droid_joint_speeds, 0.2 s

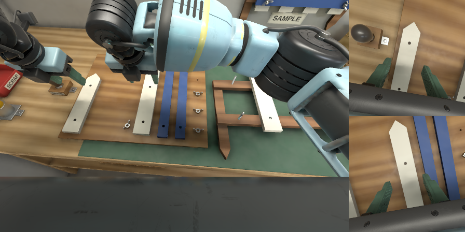R joints 114 -3 -80 84 -116 100 87, 516 90 908, 30 -4 -95, -8 -100 1, 61. L joints 111 64 -76 118 -104 85 50, 510 303 910, 30 -2 -95, -8 -100 0, 61. Torso joints 363. Base. Head 0 60. Camera 196 0 1247, 50 0 -87, 0 -100 0

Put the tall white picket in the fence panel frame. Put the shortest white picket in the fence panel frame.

[-0.15, 0.02, -0.13, -0.02, -0.12, -0.14, 0.01, 0.44, -0.20, 0.00, -0.08, -0.01, -0.20, -0.18, 0.02, 0.44, 0.000, 0.000, 0.000, 0.00, 0.00, 0.00]
